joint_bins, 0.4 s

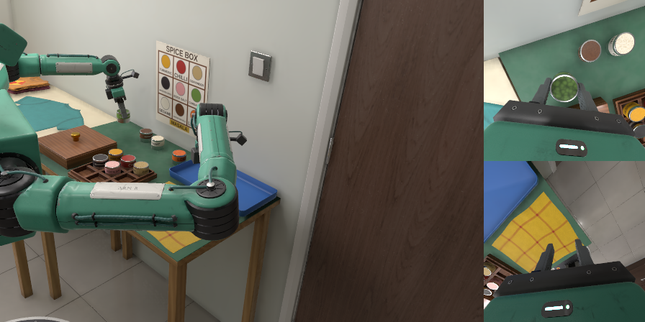R joints 98 44 -88 104 -82 97 -103, 567 -199 178, -1 0 -100, -27 -96 1, 44. L joints 102 71 -103 85 94 -76 0, 630 547 112, 22 -5 -98, -24 -97 0, 53. Torso joints 540. Camera -32 -1078 814, 56 69 -46, 80 -59 10

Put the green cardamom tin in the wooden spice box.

128 128 128 128 128 128 128 101 130 131 129 183 118 128 168 99 128
